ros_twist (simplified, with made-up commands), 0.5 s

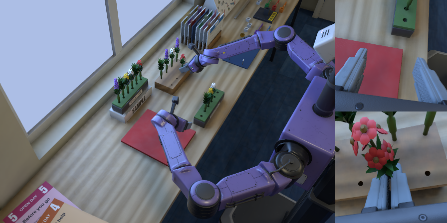R 734 -194 74, 70 5 -71, 7 -100 0, 8. L 517 158 147, 5 -69 -72, -100 -7 0, 68. Base. Camera 75 909 1225, 37 -54 -76, -82 -57 1

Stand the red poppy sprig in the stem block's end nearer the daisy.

right_twist: {linear: {x: 0.001, y: -0.002, z: 0.079}, angular: {x: 0.00, y: 0.00, z: -0.03}}
right_gripper: {position: 0.007}
left_twist: {linear: {x: 0.000, y: 0.000, z: 0.000}, angular: {x: 0.00, y: 0.00, z: 0.00}}
left_gripper: {position: 0.068}
cmd_vel: {linear: {x: 0.000, y: 0.000}, angular: {z: 0.000}}
